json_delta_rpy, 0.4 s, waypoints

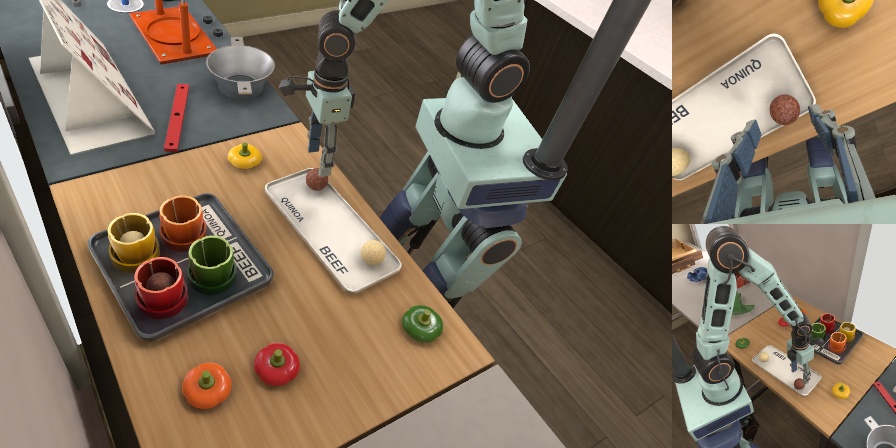R 341 -36 99, 0 0 -100, 10 -100 0, 68. Base. Camera 617 839 872, -25 -64 -73, -96 23 12

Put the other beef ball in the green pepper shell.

{"arm": {"position": {"x": -0.6, "y": -0.1, "z": -45.4}, "rotation": {"roll": 0.0, "pitch": 0.4, "yaw": 0.0}}, "base": {"forward": -0.1, "left": 0.1, "turn_left": 0.0}}
